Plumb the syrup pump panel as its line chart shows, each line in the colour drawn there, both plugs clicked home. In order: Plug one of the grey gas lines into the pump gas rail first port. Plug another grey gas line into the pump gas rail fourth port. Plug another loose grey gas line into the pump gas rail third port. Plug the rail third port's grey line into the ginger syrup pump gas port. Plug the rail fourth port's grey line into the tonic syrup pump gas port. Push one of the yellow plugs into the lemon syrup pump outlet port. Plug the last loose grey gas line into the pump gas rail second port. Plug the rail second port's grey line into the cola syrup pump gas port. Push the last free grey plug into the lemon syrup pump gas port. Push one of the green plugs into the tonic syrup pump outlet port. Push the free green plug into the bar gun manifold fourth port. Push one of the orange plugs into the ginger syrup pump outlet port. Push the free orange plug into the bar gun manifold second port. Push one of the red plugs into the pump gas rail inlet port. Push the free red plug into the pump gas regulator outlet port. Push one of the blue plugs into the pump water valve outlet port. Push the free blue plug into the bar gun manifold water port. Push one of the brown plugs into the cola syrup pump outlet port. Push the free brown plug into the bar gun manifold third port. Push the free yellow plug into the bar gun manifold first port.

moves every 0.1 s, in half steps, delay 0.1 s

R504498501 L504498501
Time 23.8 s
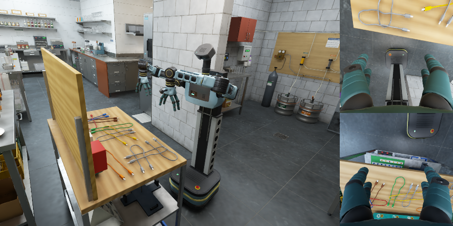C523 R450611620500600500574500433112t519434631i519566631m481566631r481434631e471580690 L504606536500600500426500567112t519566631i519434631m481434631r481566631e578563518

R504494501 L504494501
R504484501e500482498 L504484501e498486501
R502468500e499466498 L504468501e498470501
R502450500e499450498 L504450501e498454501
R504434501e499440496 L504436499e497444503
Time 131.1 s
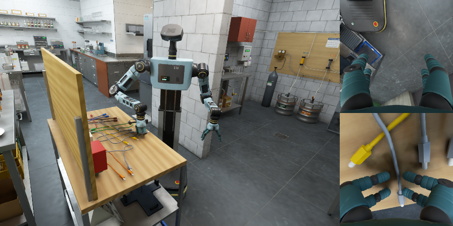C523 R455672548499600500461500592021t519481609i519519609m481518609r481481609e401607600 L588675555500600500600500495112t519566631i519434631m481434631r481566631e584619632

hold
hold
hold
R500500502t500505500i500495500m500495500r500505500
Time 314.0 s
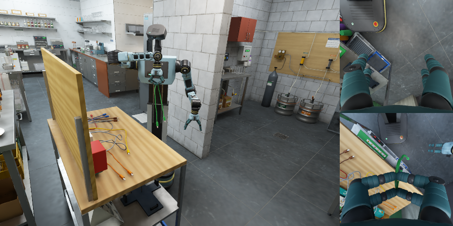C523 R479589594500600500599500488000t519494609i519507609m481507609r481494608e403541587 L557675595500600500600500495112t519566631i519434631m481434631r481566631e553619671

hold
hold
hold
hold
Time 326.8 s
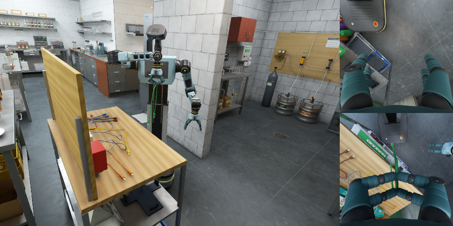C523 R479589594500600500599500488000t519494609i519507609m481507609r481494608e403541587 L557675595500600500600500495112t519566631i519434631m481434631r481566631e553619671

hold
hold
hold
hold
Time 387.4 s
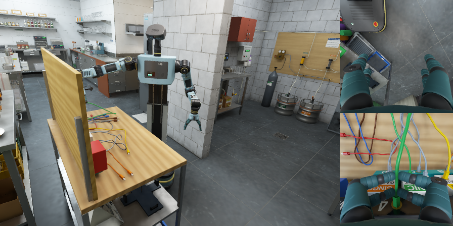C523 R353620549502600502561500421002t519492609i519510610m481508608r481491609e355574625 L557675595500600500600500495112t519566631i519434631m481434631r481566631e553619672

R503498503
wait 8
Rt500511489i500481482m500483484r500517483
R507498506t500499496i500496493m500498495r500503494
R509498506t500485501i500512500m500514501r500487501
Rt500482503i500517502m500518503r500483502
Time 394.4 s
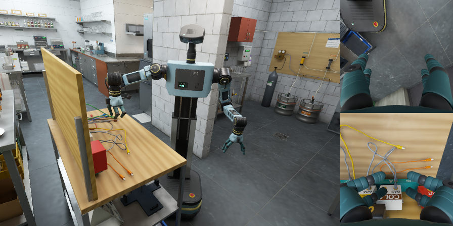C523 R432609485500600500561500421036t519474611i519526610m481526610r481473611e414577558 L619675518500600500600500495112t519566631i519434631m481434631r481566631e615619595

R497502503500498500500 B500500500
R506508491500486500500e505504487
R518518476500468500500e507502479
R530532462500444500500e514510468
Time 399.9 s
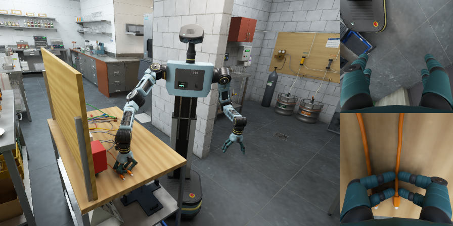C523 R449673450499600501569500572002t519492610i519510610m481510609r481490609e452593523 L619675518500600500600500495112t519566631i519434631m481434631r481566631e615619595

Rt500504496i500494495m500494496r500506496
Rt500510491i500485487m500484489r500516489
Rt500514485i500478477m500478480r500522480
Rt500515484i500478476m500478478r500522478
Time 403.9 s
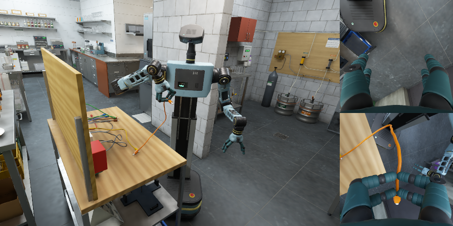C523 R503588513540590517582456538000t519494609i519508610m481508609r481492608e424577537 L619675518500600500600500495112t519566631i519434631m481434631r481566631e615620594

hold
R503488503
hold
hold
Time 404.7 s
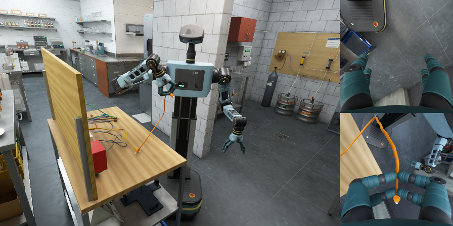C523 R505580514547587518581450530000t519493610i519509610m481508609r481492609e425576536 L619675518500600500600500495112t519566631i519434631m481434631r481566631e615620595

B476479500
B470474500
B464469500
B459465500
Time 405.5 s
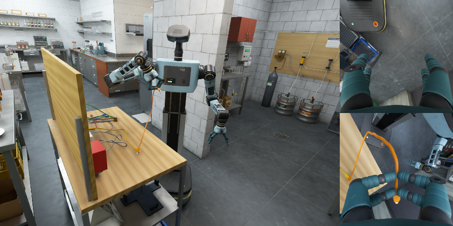C523 R485580540547587518581450530000t519493610i519509610m481508609r481492609e402576565 L598675545500600500600500495112t519566631i519434631m481434631r481566631e593620625

B445453500
B445453500
B447454500
B449456500
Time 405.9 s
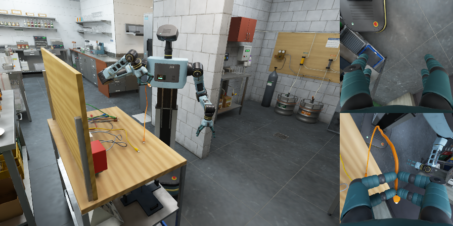C523 R464580568547587517581450530000t519493610i519509610m481508609r481492609e384576589 L577675572500600500600500495112t519566631i519434631m481434631r481566631e574620648

B452459500
B456463500
B461467500
B466471500
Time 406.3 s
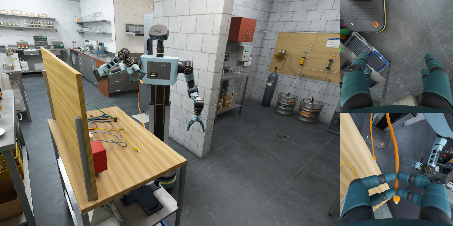C523 R447580589547587517581450530000t519493610i519509610m481508609r481492609e368576610 L561675593500600500600500495112t519566631i519434631m481434631r481566631e558620670

B472476501
B479482501
B486488500
B493494500
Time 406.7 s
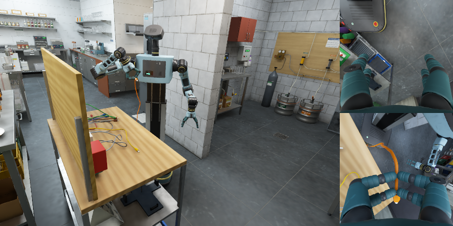C523 R437580602547586517581450531000t519493610i519509610m481508609r481492609e358576622 L551675607501600500600499495112t519566631i519434631m481434631r481566631e548620682

hold
hold
hold
hold
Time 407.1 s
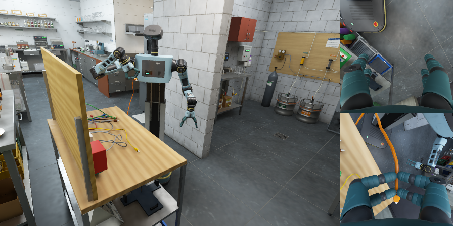C523 R437580603547587518581450531000t519493610i519509610m481508609r481492609e356576624 L550675608500600500600500495112t519566631i519434631m481434631r481566631e546620684

hold
hold
hold
hold
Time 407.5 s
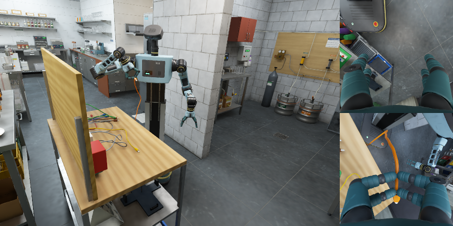C523 R437580603547587517581450531000t519493610i519509610m481508609r481492609e356576624 L550675608500600500600500495112t519566631i519434631m481434631r481566631e546620684

hold
hold
hold
hold
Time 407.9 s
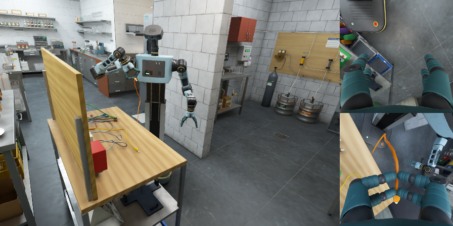C523 R437580603547587518581450531000t519493610i519509610m481508609r481492609e356576624 L550675608500600500600500495112t519566631i519434631m481434631r481566631e546620684

hold
hold
hold
hold
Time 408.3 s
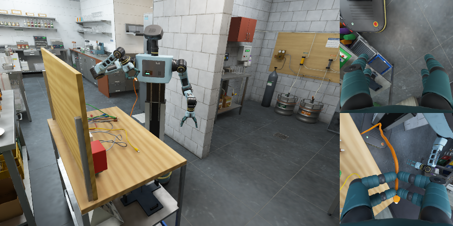C523 R437580603547587518581450531000t519493610i519509610m481508609r481492609e356576624 L550675608500600500600500495112t519566631i519434631m481434631r481566631e546620684

hold
hold
hold
hold
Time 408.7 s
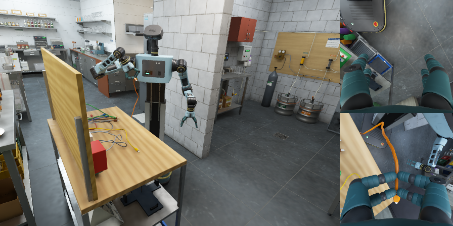C523 R437580603547587518581450531000t519493610i519509610m481508609r481492609e356576624 L550675608500600500600500495112t519566631i519434631m481434631r481566631e546620684

hold
hold
hold
hold
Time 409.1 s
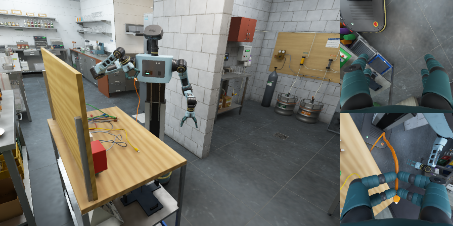C523 R437580603547587518581450531000t519493610i519509610m481508609r481492609e356576624 L550675608500600500600500495112t519566631i519434631m481434631r481566631e546620684

hold
hold
hold
hold
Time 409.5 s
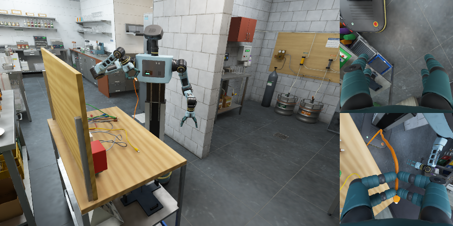C523 R437580603547587518581450531000t519493610i519509610m481508609r481492609e356576624 L550675608500600500600500495112t519566631i519434631m481434631r481566631e546620684

hold
hold
hold
hold
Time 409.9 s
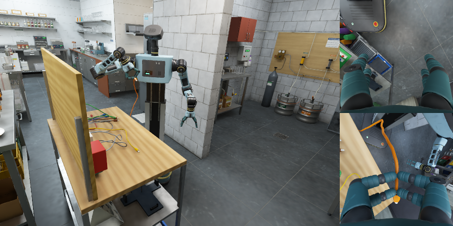C523 R437580603547587518581450531000t519493610i519509610m481508609r481492609e356576624 L550675608500600500600500495112t519566631i519434631m481434631r481566631e546620684

hold
hold
hold
hold
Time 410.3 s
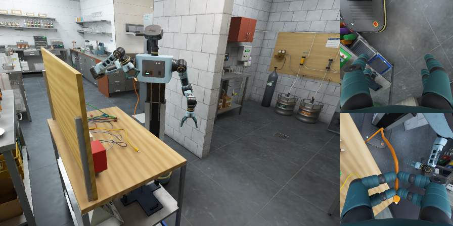C523 R437580603547587518581450531000t519493610i519509610m481508609r481492609e356576624 L550675608500600500600500495112t519566631i519434631m481434631r481566631e546620684

hold
hold
hold
hold
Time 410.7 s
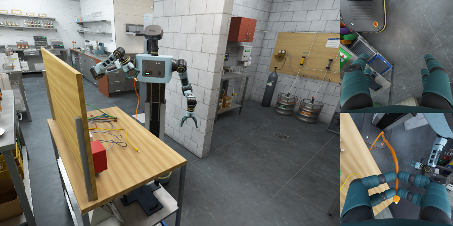C523 R437580603547587518581450531000t519493610i519509610m481508609r481492609e356576624 L550675608500600500600500495112t519566631i519434631m481434631r481566631e546620684

hold
hold
hold
hold
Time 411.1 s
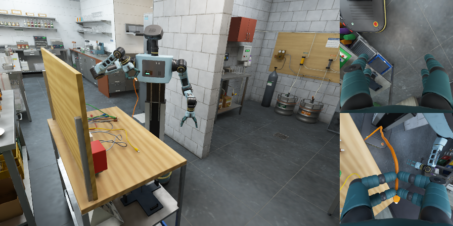C523 R437580603547587518581450531000t519493610i519509610m481508609r481492609e356576624 L550675608500600500600500495112t519566631i519434631m481434631r481566631e546620684

hold
hold
hold
hold
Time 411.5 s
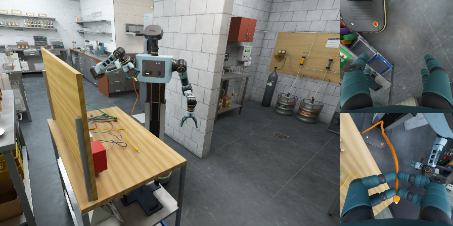C523 R437580603547587518581450531000t519493610i519509610m481508609r481492609e356576624 L550675608500600500600500495112t519566631i519434631m481434631r481566631e546620684

hold
hold
hold
hold
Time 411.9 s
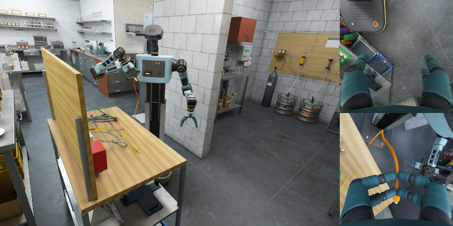C523 R437580603547587518581450531000t519493610i519509611m481508609r481492609e356576624 L550675608500600500600500495112t519566631i519434631m481434631r481566631e546620684

hold
hold
hold
hold
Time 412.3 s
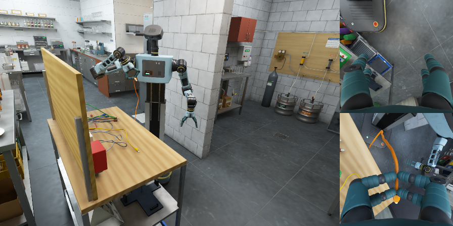C523 R437580603547587518581450531000t519493610i519509611m481508609r481492609e356576624 L550675608500600500600500495112t519566631i519434631m481434631r481566631e546620684

hold
hold
hold
hold
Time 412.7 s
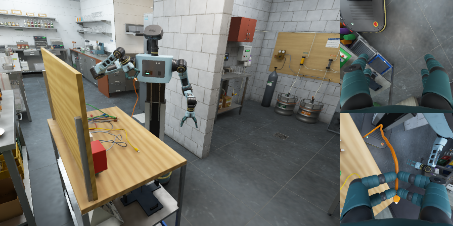C523 R437580603547587518581450531000t519493610i519509611m481508609r481492609e356576624 L550675608500600500600500495112t519566631i519434631m481434631r481566631e546620684

hold
hold
hold
hold
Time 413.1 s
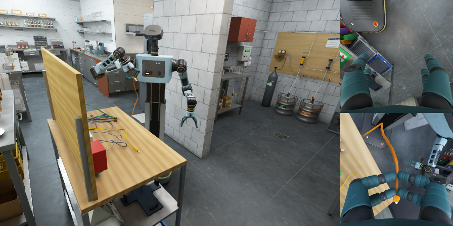C523 R437580603547587518581450531000t519493610i519509611m481508609r481492609e356576624 L550675608500600500600500495112t519566631i519434631m481434631r481566631e546620684

hold
hold
hold
hold
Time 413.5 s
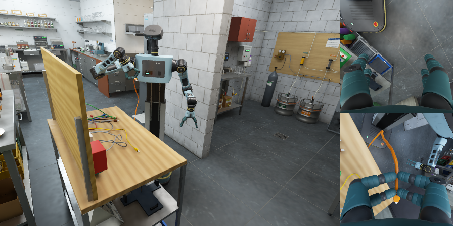C523 R437580603547587518581450531000t519493610i519509611m481508609r481492609e356576624 L550675608500600500600500495112t519566631i519434631m481434631r481566631e546620684

hold
hold
hold
hold
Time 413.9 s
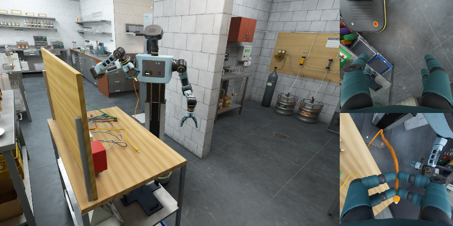C523 R437580603547587518581450531000t519493610i519509611m481508609r481492609e356576624 L550675608500600500600500495112t519566631i519434631m481434631r481566631e546620684

hold
hold
hold
hold
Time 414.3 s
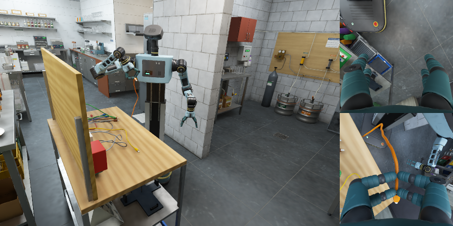C523 R437580603547587518581450531000t519493610i519509611m481508609r481492609e356576624 L550675608500600500600500495112t519566631i519434631m481434631r481566631e546620684

hold
hold
hold
hold
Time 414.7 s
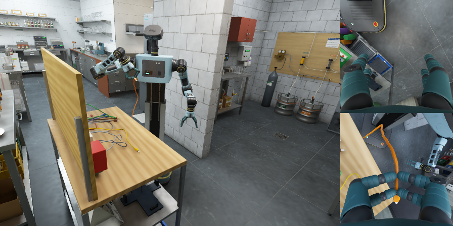C523 R437580603547587518581450531000t519493610i519509611m481508609r481492609e356576624 L550675608500600500600500495112t519566631i519434631m481434631r481566631e546620684

hold
hold
hold
hold
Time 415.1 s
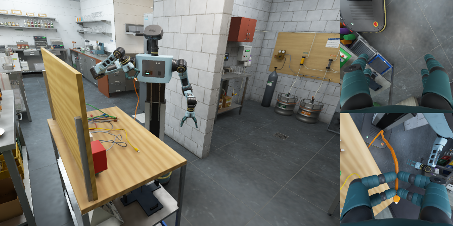C523 R437580603547587518581450531000t519493610i519509611m481508609r481492609e356576624 L550675608500600500600500495112t519566631i519434631m481434631r481566631e546620684

hold
hold
hold
hold
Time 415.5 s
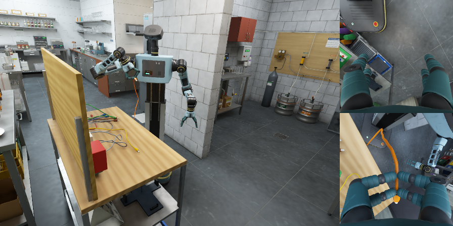C523 R437580603547587518581450531000t519493610i519509611m481508609r481492609e356576624 L550675608500600500600500495112t519566631i519434631m481434631r481566631e546620684

hold
hold
hold
hold
